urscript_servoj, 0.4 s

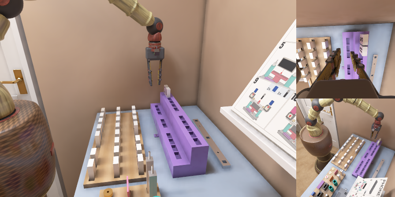R joints -14 36 19 68 0 58 -65, 718 178 1017, 0 0 -100, 98 -18 0, 31. Torso joints 274. Base. Camera 395 -714 1303, 28 88 -38, 95 -31 -2
servoj([-0.2525, 0.6273, 0.3233, 1.1879, 0.0022, 1.0038, -1.1384])
rq_move(195)
set_torso([0.274])
set_base([0.000, 0.000, 0.0000])

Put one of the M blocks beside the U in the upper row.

servoj([-0.3198, 0.4411, 0.4459, 1.4388, 0.0046, 0.8208, -1.0730])
set_base([0.000, 0.000, -0.0001])
